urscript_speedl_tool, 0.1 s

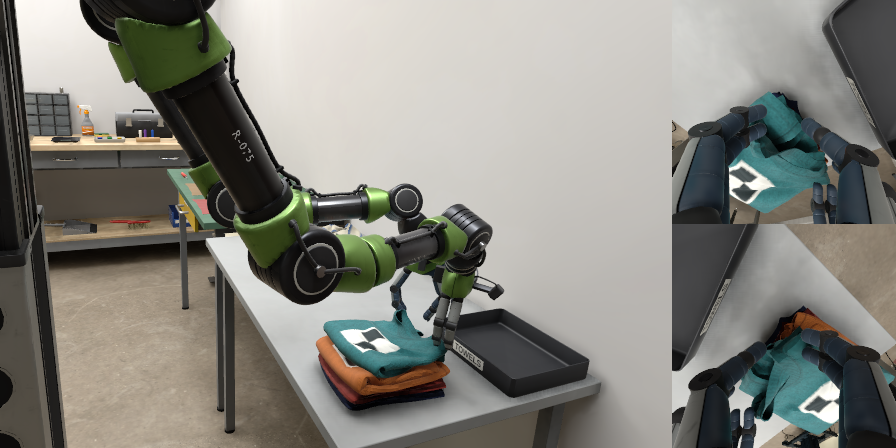R 239 465 904, -10 99 -4, -41 -8 -91, 38, tips 0 -28 146, 12 27 147, -12 27 146. L 193 464 1011, -10 99 -4, 94 8 -32, 38, tips 0 28 146, 12 -27 147, -12 -27 147. Base. Camera 1372, 1 27 96, 100 -5 0

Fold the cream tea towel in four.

speedl(in_tool([0.000, 0.000, 0.000, 0.00, 0.00, 0.00]), a=5) # right
rq_move(178) # right
set_thumb([0.000, 0.000, 0.000]) # right
set_index([0.000, 0.000, 0.000]) # right
set_middle([0.000, 0.000, 0.000]) # right
speedl(in_tool([0.000, 0.000, 0.000, 0.00, 0.00, 0.00]), a=5) # left
rq_move(179) # left
set_thumb([0.000, 0.000, 0.000]) # left
set_index([0.000, 0.000, 0.000]) # left
set_middle([0.000, 0.000, 0.000]) # left
set_base([0.000, 0.000, 0.00])
